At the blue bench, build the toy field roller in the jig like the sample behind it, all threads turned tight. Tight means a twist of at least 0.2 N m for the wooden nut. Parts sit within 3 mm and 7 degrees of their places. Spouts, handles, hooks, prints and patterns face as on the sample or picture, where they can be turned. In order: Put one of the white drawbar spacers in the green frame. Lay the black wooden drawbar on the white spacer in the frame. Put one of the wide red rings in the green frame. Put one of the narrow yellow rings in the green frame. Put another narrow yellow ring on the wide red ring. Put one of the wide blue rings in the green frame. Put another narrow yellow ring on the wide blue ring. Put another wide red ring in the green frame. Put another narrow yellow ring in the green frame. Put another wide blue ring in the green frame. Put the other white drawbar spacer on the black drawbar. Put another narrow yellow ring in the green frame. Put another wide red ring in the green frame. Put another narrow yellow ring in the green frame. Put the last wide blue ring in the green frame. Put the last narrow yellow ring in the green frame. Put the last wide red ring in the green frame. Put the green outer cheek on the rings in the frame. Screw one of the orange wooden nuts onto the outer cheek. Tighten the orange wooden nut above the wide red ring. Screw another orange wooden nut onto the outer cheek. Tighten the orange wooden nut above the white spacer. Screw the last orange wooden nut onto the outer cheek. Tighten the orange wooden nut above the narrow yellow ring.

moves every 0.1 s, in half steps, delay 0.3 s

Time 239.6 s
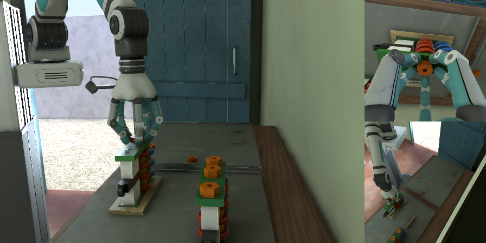C513 R472553440500600500570500572035t500474647i524492647m516520647r485520646l476492647e421432506

R499498503500398500500
R499496503500398500500
R498498501500424500500
R498498501500466500500
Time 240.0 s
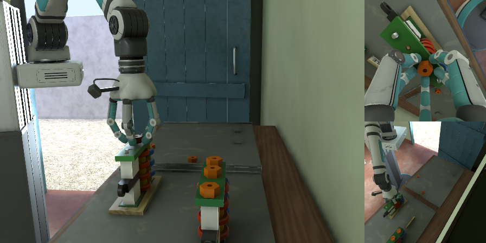C513 R472553440500600500498500600035t500474647i524492647m516520647r485520646l476492647e421432506

hold
hold
Rt500501499m499499499l501501499
R498500501t500505499i496501500m497496499r502498500l504502499
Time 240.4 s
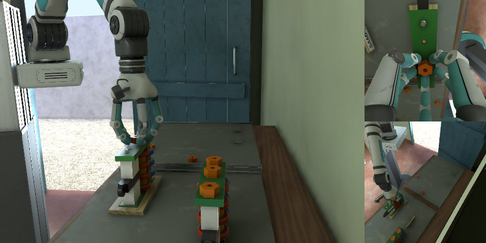C513 R472553440500600500455500589035t500474647i524492647m516520647r485520646l476492647e421432506

Rt500505500i495502500m496496500r502497501l505502500
Rt500504500r502497500
R498498501499502498500t500504500i495502500m497496500r503496500l504501500
R498498501499508498500t500501500i499501499m499498499r501498499l502501499
R498498501500520500500t500503498i495502497m496495496r504495497l506502497
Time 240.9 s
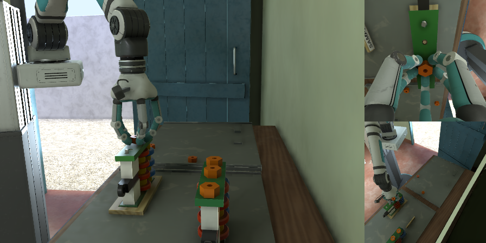C513 R472553440500600500455500589028t500479646i521493647m513517647r487519647l480493647e421432506

R498500501500554500500t500506496i490503494m493491494r506491494l510503494
R499498503500586500500t500508496i489504494m491490494r507490494l512504494
R499496503500600500500t500507497
R498498501500602500500m492492494
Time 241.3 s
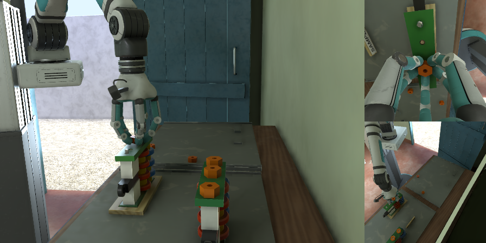C513 R472553440500600500467500595025t500480646i519494646m512516646r488517646l481494647e421432506

R498498501500604500500
R498498501500604500500m491492494
R498498501500602500500
R498496501500602500500
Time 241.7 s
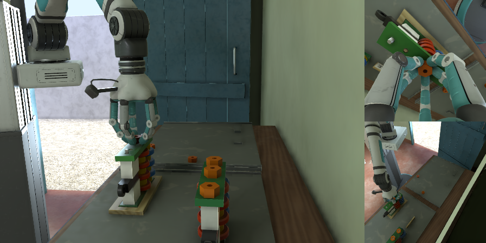C513 R472554440500600500541500591023t500481646i518494646m512515646r488517646l482494646e421432506

R498496501500604500500
R498498501500604500500
R499498503500602500500
R499498503500602500500
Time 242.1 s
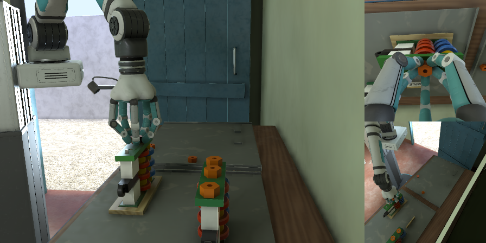C513 R472554440500600500597500525023t500481646i518494646m512515646r488517646l482494646e421432506

R498498501500604500500
R498498501500604500500
R498498501500602500500
R497498502500602500500
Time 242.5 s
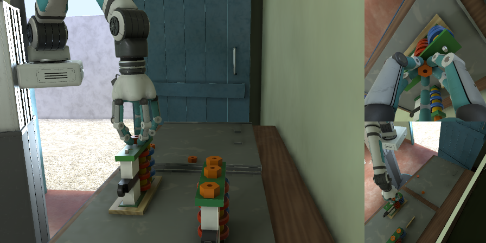C513 R472554440500600500590500457023t500481646i518494646m512515646r488517646l482494646e421432506

R497498502499604498500
R498498501499604498500
R498498501500602500500
R499498503500602500500
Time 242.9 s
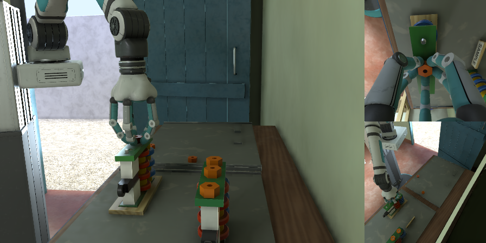C513 R472554440500600500524500403023t500481646i518494646m512515646r488517646l482494646e421432506

R499498503500602500500i491504495m490493494r506490494l511503494
R497498502500602500500
R497498502500604500500
R498498501499604498500
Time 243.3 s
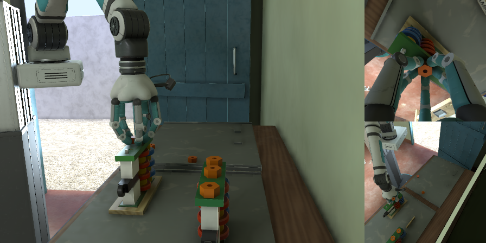C513 R472554440500600500457500410023t500481646i518494646m512515646r488517646l482494646e421432506

R499498503499602498500
R499498503500602500500
R499498503500604500500
R499498503500604500500
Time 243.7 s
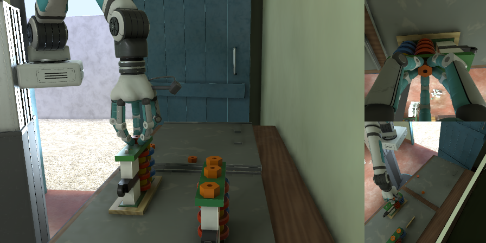C513 R472554440500600500403500477023t500481646i518494646m511516646r487516646l482494646e421432506

R497498502500602500500
R497498502500574500500
R499496503500534500500
Rt500507496i491503496m491493495r508491494l511504494
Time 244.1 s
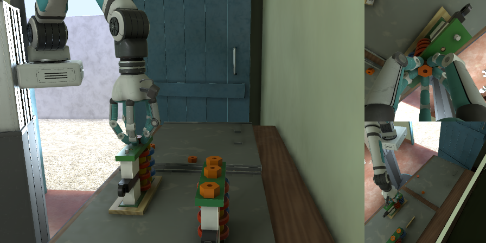C513 R472554440500600500410500545023t500481646i518494646m511516646r487516646l482493646e421432506

hold
Rm492493495
R498498501t500503499i496501498m496496498r503496498l505502498
Rt500500501i500500499m499500500r499500500l500499500
Rt500499500i501500500m500501500l499500500
